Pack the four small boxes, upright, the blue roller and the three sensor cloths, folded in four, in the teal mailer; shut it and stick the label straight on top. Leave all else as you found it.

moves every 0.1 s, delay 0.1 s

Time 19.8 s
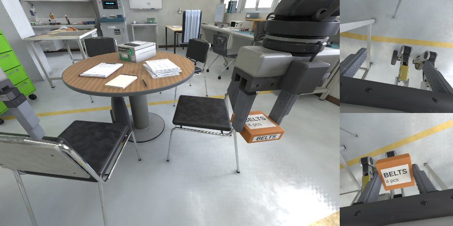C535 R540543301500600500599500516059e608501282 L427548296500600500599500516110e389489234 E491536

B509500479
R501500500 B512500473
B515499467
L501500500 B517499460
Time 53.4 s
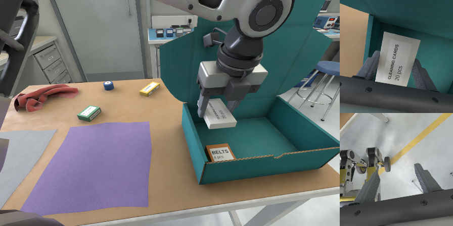C539 R601542246500600500596500473069e623520185 L529558321497598519599500513061e461486311 E524539

L502526506
L501527504
L500526502
L500522501
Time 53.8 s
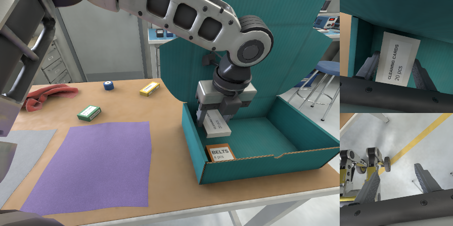C539 R601541246500600500596500473069e623520185 L530568324497598519599500513061e464490314 E524539

L500517500
L500511500
L500508500e503500499
L500504500e503498498
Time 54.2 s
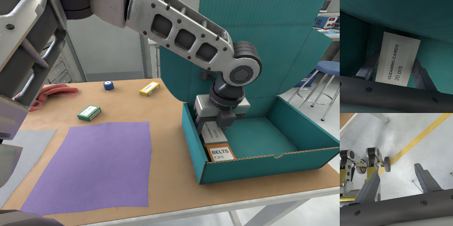C539 R601541246500600500596500473069e623520185 L530578324497598519599500513061e466494316 E524539

Le501499500
hold
hold
L500500500500500500509
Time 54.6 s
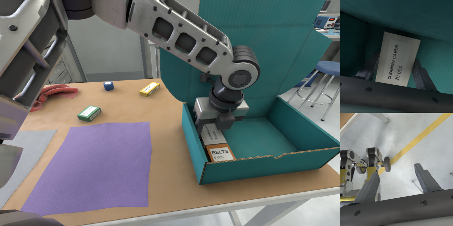C539 R601542246500600500596500473069e623520185 L530579324497598519599500513061e467494316 E524539

hold
hold
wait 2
L500501500
hold
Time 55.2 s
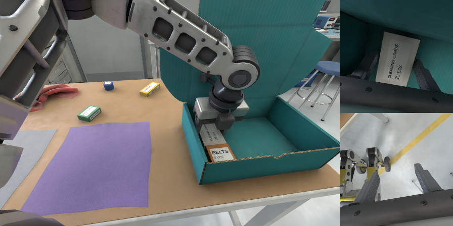C539 R601542246500600500596500473069e623520185 L530579324497598519599500513070e467494316 E524539

L500500500
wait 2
L500493500
L500485499
L500477498
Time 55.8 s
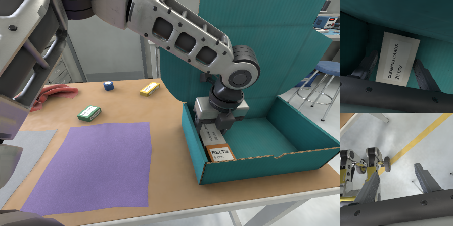C539 R601542246500600500596500473069e623520185 L530579324497598519599500513070e466493316 E524539

L500470497
L498464495
L494462492e487483488
L487467490500502500500
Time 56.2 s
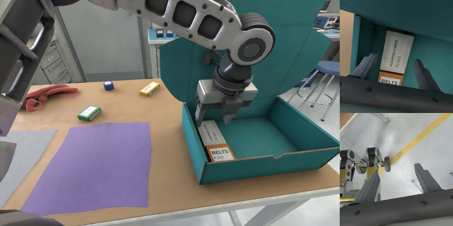C539 R601542246500600500596500473069e623520185 L530565323497598519599500513070e463489313 E524539

L479475490500504500500
L469485492500507500500
L462493491500509500500
L458497491500510501500
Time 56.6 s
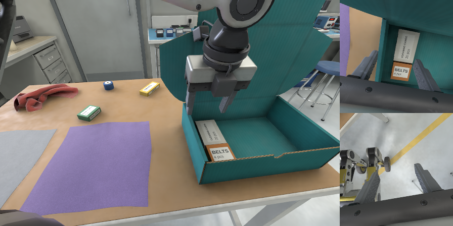C539 R601541246500600500596500473069e623520185 L521553319499598520600500507070e451483310 E524539

L458497492500510501500e454504494
L459498494500510500500e454507493
L459499498500510500500e453514493
L459500505500510501500e453521493
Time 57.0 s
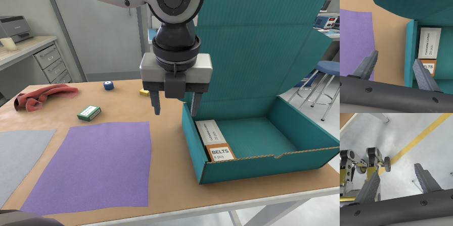C539 R601541246500600500596500473069e623520185 L502552315502598520600499491070e430486308 E524539

L459501510499510501500e454526492
L459502512499510501500e456529489
L459502513500510501500
L462502515500510501500
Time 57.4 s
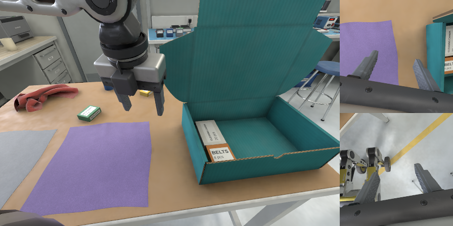C539 R601541246500600500596500473069e623520185 L484552318506598519597499475070e409497303 E524539

L466503519500509501500
L474505529500507501500
L483507538500505501500
L487507541500505501500
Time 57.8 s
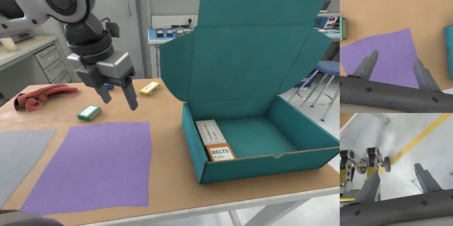C539 R601541246500600500596500473069e623520185 L470554327508598518592499462070e396511299 E524539

L488507541501505500500
L488507541501504500500
L490507542500504500500
L501508541
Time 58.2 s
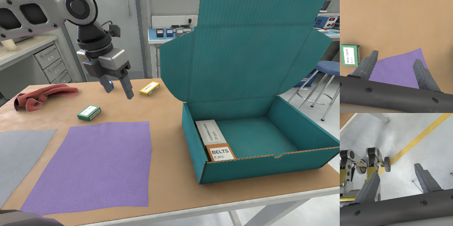C539 R601541246500600500596500473069e623520185 L464557345509598517589500455070e397514300 E524539

L512510539501501501500
L518511538
L519511539
L518511539
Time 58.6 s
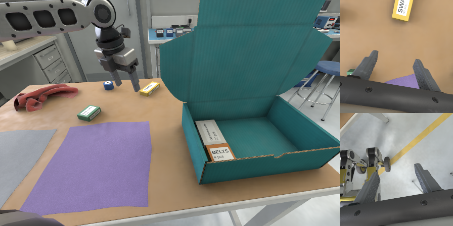C539 R601541246500600500596500473069e623520185 L467561362509598517588500452070e405511308 E524539

L519511538e532497520
L519512537e534499519
L518514535e534503518
L516517530e531507516
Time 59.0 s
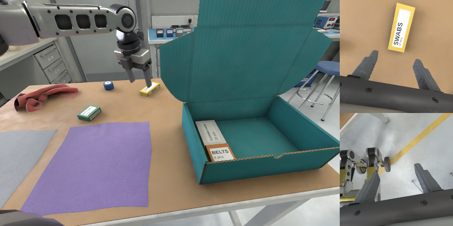C539 R601541246500600500596500473069e623520185 L474567379509598517588500452070e420510318 E524539

L514519524
L510520515
L506520508
L503516503
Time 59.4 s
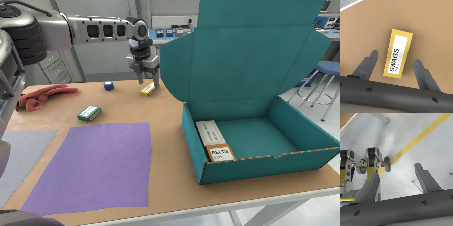C539 R601542246500600500596500473069e623520185 L479575390509598517588500453070e431514323 E524539

L501512501
L500506500
L500502500
hold
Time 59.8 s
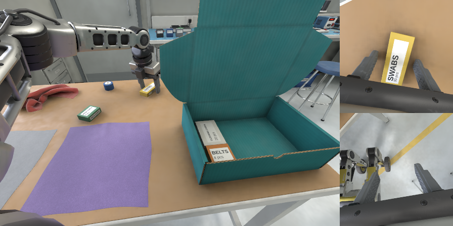C539 R601542246500600500596500473069e623520185 L480581390509598517588500453070e432517324 E524539

hold
L500500500500500499497
hold
L500500500500500500497
hold
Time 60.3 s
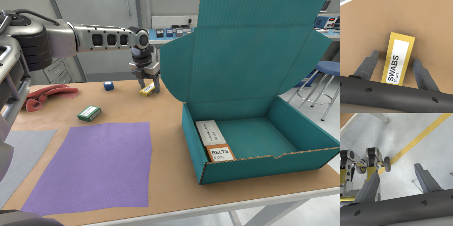C539 R601542246500600500596500473069e623520185 L480581391510598518588500453064e431517324 E524539

L500500500500500500497
hold
L500500500500500500497
hold
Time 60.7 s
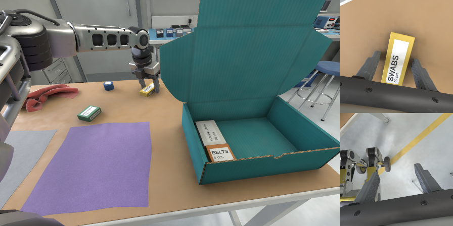C539 R601542246500600500596500473069e623520185 L480581391510598518588500453058e431517324 E524539

L500500500500500500497
hold
L500500500500500500497
hold
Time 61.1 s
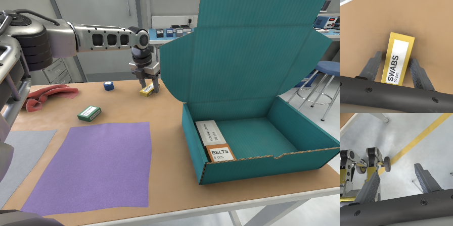C539 R601542246500600500596500473069e623520185 L480581391510598518588500453052e431517324 E524539

L500500500500500500497
hold
L500500500500500500497
hold
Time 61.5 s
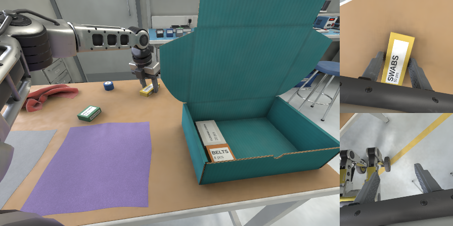C539 R601542246500600500596500473069e623520185 L480581391510598518588500453049e431517324 E524539

L500500500500500500497
hold
L500500500500500500497
hold
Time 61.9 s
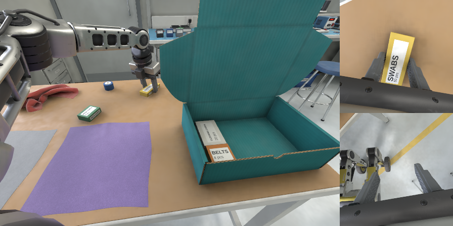C539 R601542246500600500596500473069e623520185 L480581391510598518588500453040e431517324 E524539

L500500500500500500497
hold
L500500500500500500497
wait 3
L499494499500500500497
L499487498
L498480496
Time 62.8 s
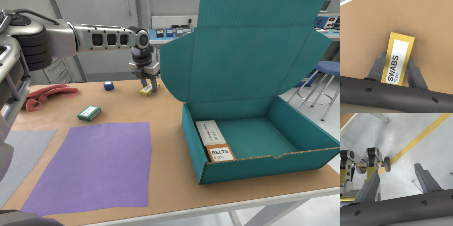C539 R601542245500600500596500473069e623520185 L480580390510598518588500453039e431517324 E524539

L496477492e493486494
L490479481
L484482469
L481485464
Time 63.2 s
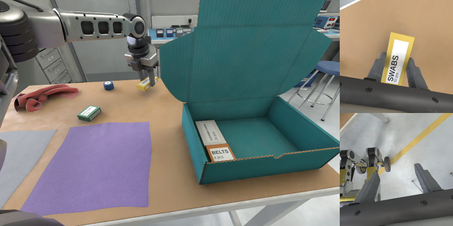C539 R601542246500600500596500473069e623520185 L478570386510598518588500453039e426512321 E524539

L482485463
L482485463
L482485463e471500479
L486487461
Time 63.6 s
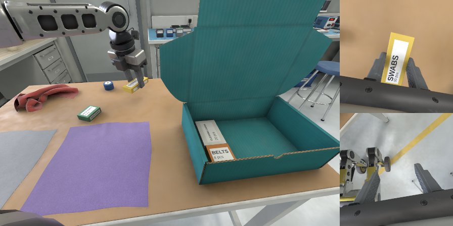C539 R601542246500600500596500473069e623520185 L471564372510598518588500453039e410511312 E524539

L491488459499499501500
L494489458
L496489458499499500500
L498490457499498500500
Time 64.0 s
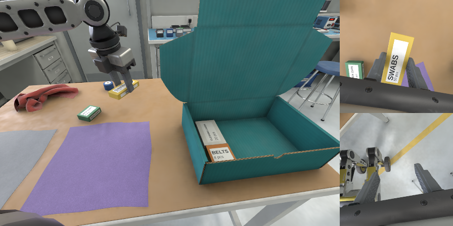C539 R601542246500600500596500473069e623520185 L465558352509598518589500453039e400513303 E524539

L500490458499498500500
L510491460499497500500e497494494
L520492463500495500500
L524493464500494500500
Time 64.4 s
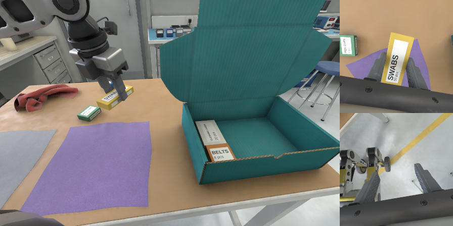C539 R601541246500600500596500473069e623520185 L466554334509598518590500457039e395514299 E524539

L525493465499494500500
L530495473499493500500
L537497482499491500500e533466513
L542499489499490500500e541465514
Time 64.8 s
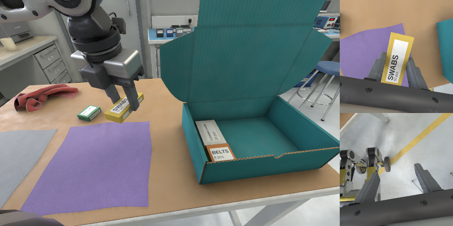C539 R601541246500600500596500473069e623520185 L478551319506598519594501466039e403504302 E524539

L543499493500490499500e546469512
L544500494500489499500e548473510
L544500496500489499500e550478508
L544501499500490499500e549483507
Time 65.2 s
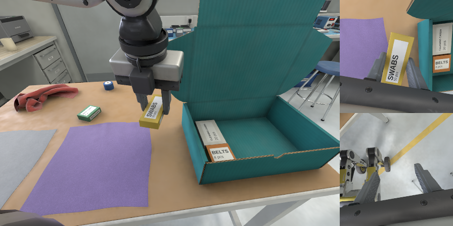C539 R601541246500600500596500473069e623520185 L496551315503598520598501482039e423490307 E524539

L544502503500491499500e548489506
L544502506500492499500e547493505
L543503507499492500500e546497503
L543503507500492500500
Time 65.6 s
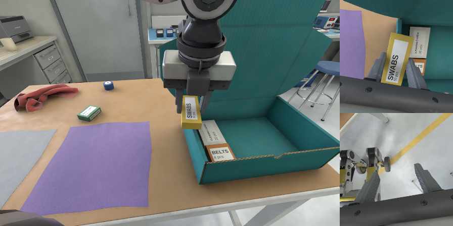C539 R601542245500600500596500473069e623520185 L515551316500598520600500496039e444484310 E524539

L543503508500492499500
L543502508500492499500
L541504508500492499500
L531513509501495499500
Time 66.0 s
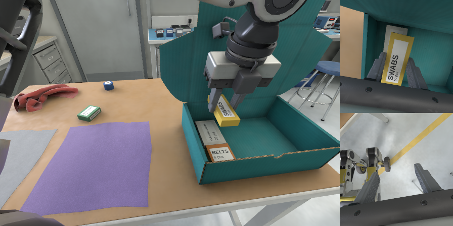C539 R601541246500600500596500473069e623520185 L532552319498598519600501507039e464485310 E524539

L520522512e522512502
L514527513e517513504
L511528511500500500500e514515505
L506530507e510515506
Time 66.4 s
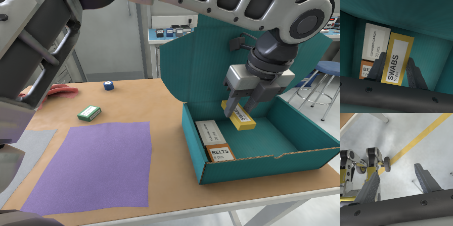C539 R601542245500600500596500473069e623520185 L545561324497598520599500513039e476491311 E524539

L502531503e506514506
L499528501e504511505
L500522501e503508503
L500516500
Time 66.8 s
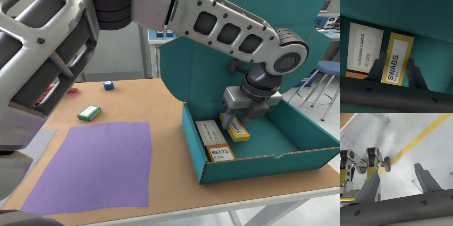C539 R601542245500600500596500473069e623520185 L546574326497598519599500514039e480497313 E524539

L500510500
hold
L500501500
hold
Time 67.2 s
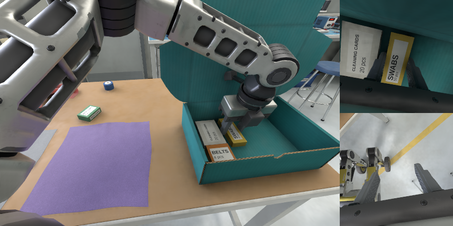C539 R601541246500600500596500473069e623520185 L546579326497598520599500514039e481499314 E524539

hold
L500501500500500500507
L500500500
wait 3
L500493500
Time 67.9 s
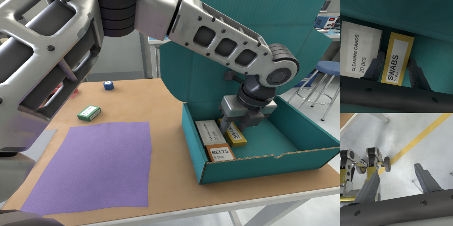C539 R601541246500600500596500473069e623520185 L546579326497598520599500514046e481499314 E524539

L500485499
L500476499
L499470498
L494466493
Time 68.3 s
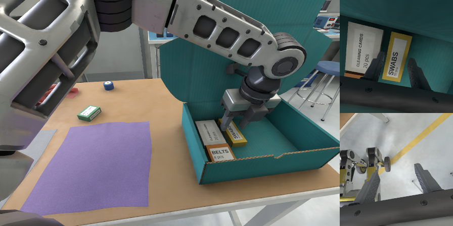C539 R601541246500600500596500473069e623520185 L546574326497598519599500514046e479497313 E524539

L488464489e484478492
L481468487500501500500e479478492
L476474489500502500504
L468485491500504500500
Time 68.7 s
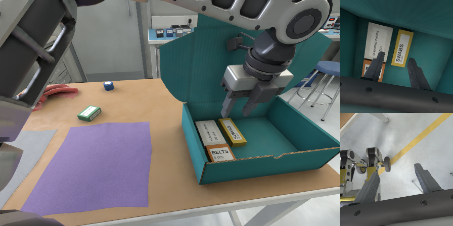C539 R601542246500600500596500473069e623520185 L543559322498598520599500513046e472488310 E524539

L462494493500505500504
L459497494500505501500
L458498493499506501500e458496499
L458498493499506500500
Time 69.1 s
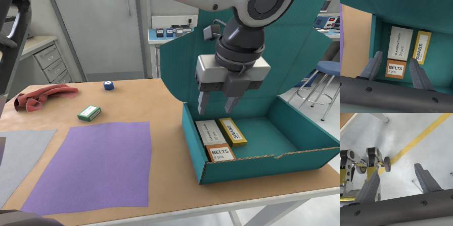C539 R601541246500600500596500473069e623520185 L528553319499598520600499507054e455484311 E524539

L458498493500505500506
L459498493500505501500
L459498495500506501500
L459500500500506501500e455513493
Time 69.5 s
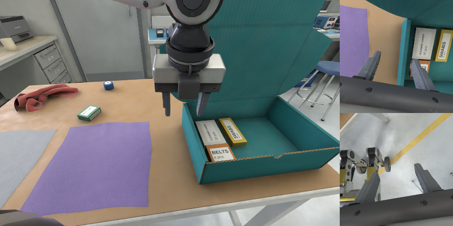C539 R601541246500600500596500473069e623520185 L509552315501598520600499498060e435485309 E524539

L459502506500506501505e455516491
L459503509499507501500
L459504510500507501500
L459504511500507501500
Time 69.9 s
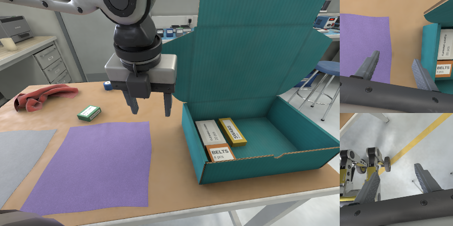C539 R601541246500600500596500473069e623520185 L491552316503598520599500488065e415493306 E524539

L459504511500507500504
L459504511500506500500
L460504511500506501500
L462507514500505501500
